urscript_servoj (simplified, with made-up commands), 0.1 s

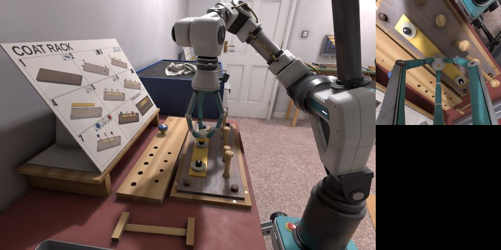R joints 154 20 -115 102 -52 76 143, 507 36 70, 0 0 -100, -26 96 0, 29, tips 0 -21 199, 18 11 199, -18 10 199. Torso joints 102. Base. Camera 485 605 362, 11 -90 -42, -99 -13 3
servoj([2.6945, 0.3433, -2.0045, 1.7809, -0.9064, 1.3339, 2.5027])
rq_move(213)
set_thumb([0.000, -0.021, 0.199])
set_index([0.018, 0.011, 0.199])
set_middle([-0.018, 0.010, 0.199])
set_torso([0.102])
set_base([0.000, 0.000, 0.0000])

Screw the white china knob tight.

servoj([2.6922, 0.3461, -2.0015, 1.7803, -0.9075, 1.3369, 2.4892])
rq_move(235)
set_thumb([0.000, -0.013, 0.197])
set_index([0.006, 0.005, 0.195])
set_middle([-0.006, 0.002, 0.195])
